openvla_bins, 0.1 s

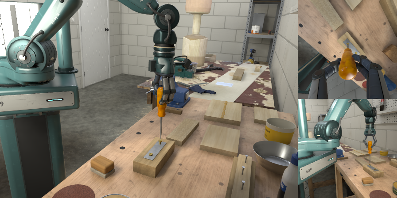R 38 -1 690, -3 94 33, 45 31 -84, 19, tips 0 -18 121, 10 17 122, -10 15 122. Camera 417, 3 -94 -33

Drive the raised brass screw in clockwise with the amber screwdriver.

128 127 128 130 85 113 11 128 128 128 128 128 128 128 128 128
